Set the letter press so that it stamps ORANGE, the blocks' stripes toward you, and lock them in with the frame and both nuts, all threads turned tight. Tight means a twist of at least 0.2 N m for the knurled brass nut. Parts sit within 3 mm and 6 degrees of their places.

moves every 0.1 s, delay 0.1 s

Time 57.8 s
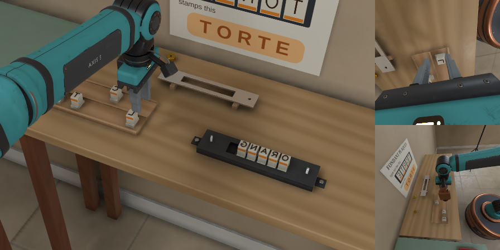C546 R474707469501600500460500408035

R422505529
R422506529
R424506528
R429505526
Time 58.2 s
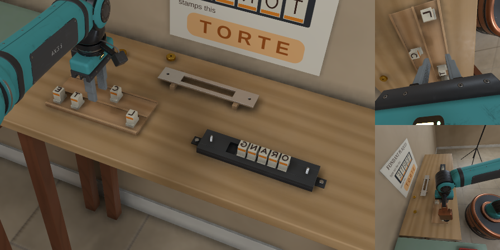C546 R448709479501600500460500408035

R443504521
R458503515
R476501508
R489499503
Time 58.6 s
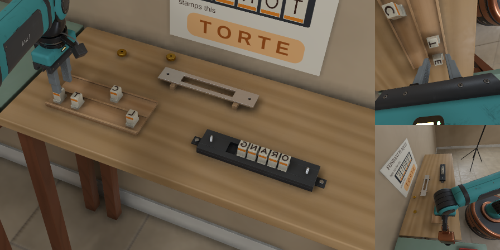C546 R427711487501600500461500408035

R496499501
R499499500500499501500
hold
hold
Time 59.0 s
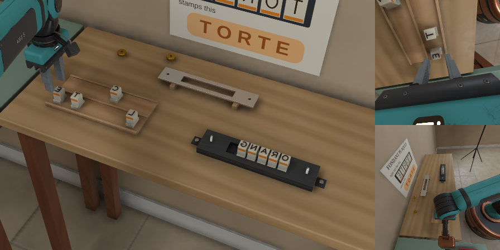C546 R424711489500600500461500408035

hold
hold
hold
R501498499
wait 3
R501500499
R501503499
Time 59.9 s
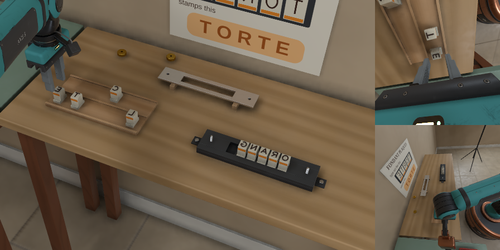C546 R424711489500600500461500408035

R501508499
R501513499
R501517499
R501518499
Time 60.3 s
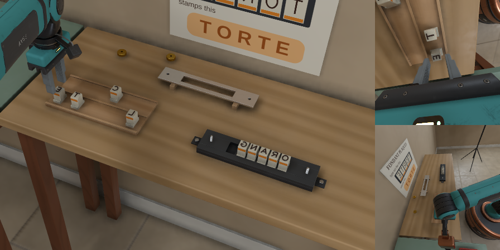C546 R424713489500600500461500408035

R500513499
R500508499
hold
hold
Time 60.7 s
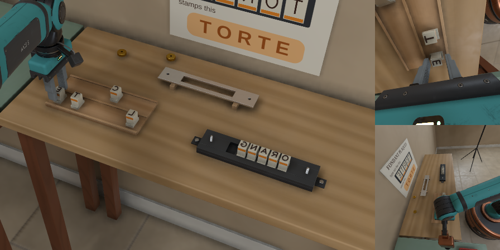C546 R425718489500600500461500408035

hold
R500499499500500500480
hold
hold
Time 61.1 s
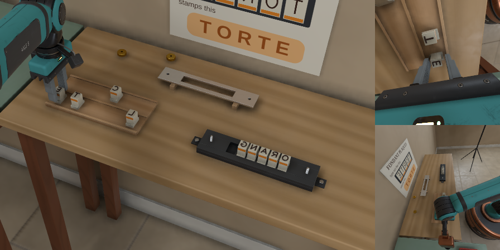C546 R425719489500600500461500408025

hold
hold
R501499499501500500493
hold
hold
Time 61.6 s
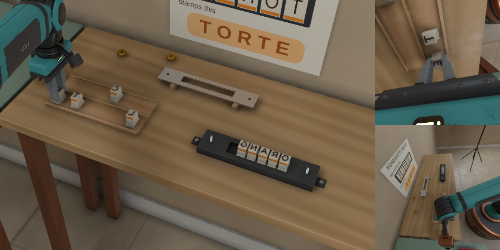C546 R425719489500600500461500408021

R500499499
hold
R500498499
R500495499
R500490499
R500479499
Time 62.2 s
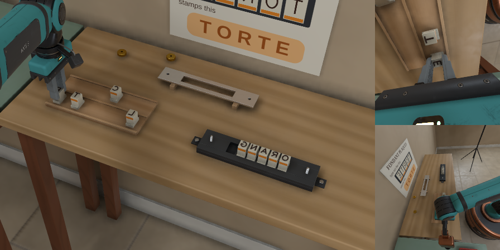C546 R425718489500600500461500408021

R501468498
R506463496
R514465494
R530475488
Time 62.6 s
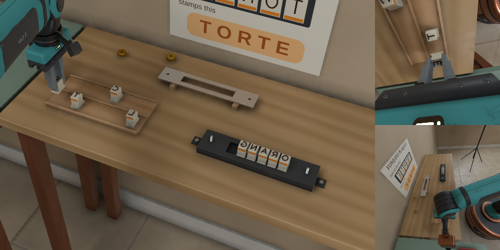C546 R426709488500600500461500408021

R546486482
R562494476
R571498472
R576498470499501499500
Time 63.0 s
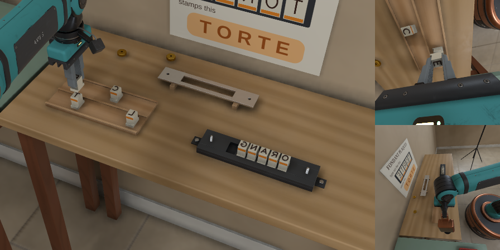C546 R441704482499600501461500408021

R577498470
R578498470
R578499470
R578499469
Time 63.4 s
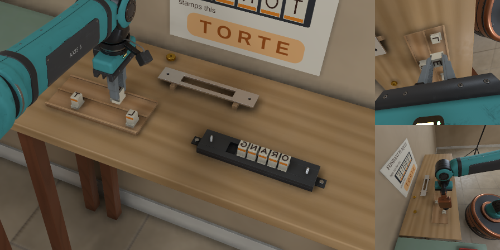C546 R467704472499600500461500408021

R578499470
R578499470500501499500
R578499470
R577499469
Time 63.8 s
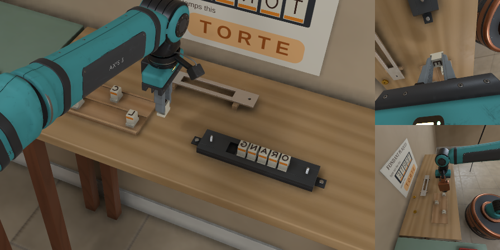C546 R493704462499600500460500408021

R576499470
R572500472
R564501475
R548506481
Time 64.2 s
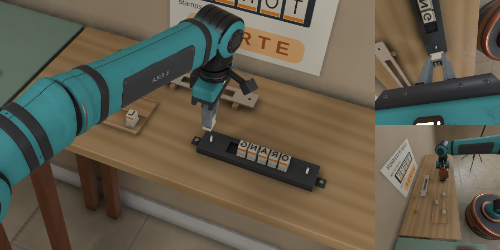C546 R518704452499600501460500408021

R531513487
R516521493
R506526497
R502523498
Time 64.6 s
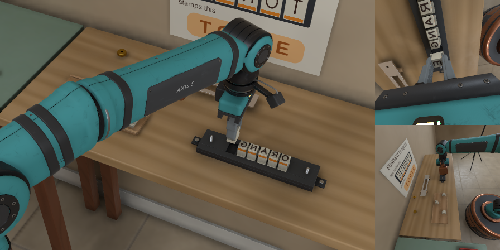C546 R529709448500600500460500408021

R499516499
R499507499
hold
hold
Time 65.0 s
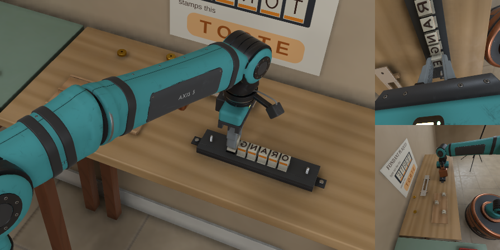C546 R529715448500600500460500408021

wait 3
R498499500
R497499500
hold
R498498500
hold
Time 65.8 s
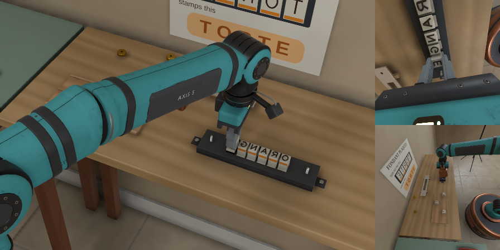C546 R529715448500600500460500408021

hold
R499499499
R499500499
R499502499
R499503500
R499505500
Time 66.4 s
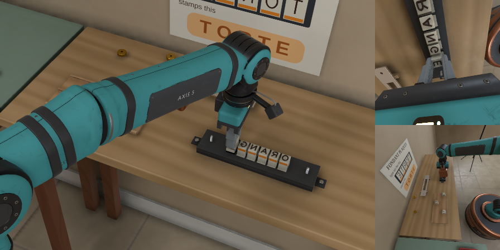C546 R529716448500600500460500408021

R499505500
R499505499
R499503499
R499502499
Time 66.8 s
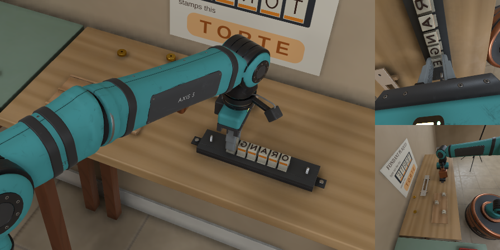C546 R529718448500600500460500408021

hold
hold
hold
R499499499500500500511
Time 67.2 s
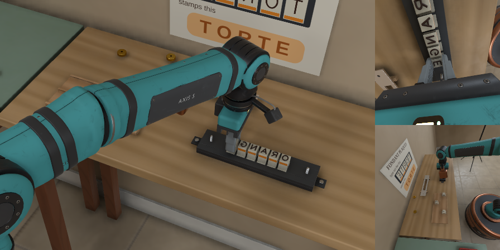C546 R529718448500600500460500408021

hold
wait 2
R498496500
R498493500
R498485500
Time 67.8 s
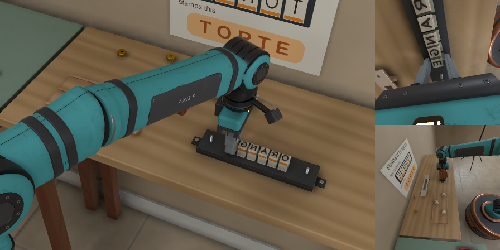C546 R529719448500600500460500408032

R499475500
R498470505500500500530
R496471513
R491479529
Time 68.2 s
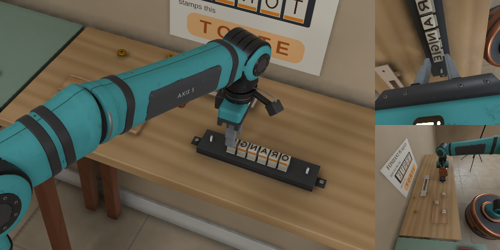C546 R529712448500600500460500408038

R487488546
R482494562
R480498572
R478499577
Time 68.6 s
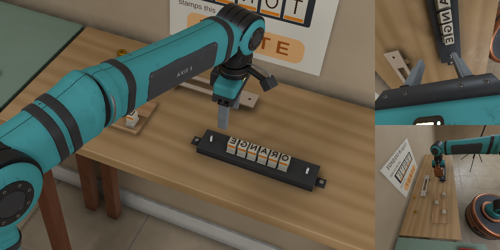C546 R526707462500600500460500408062

R478499578
R480503572
R482508561
R487514545
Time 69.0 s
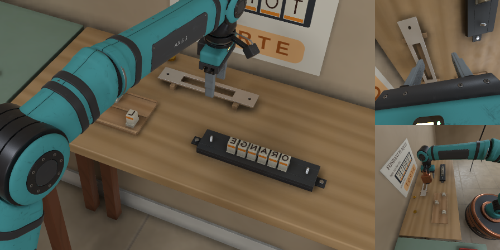C546 R519707488500600499460499408062

R492519527
R495518513
R498512504
R498505501
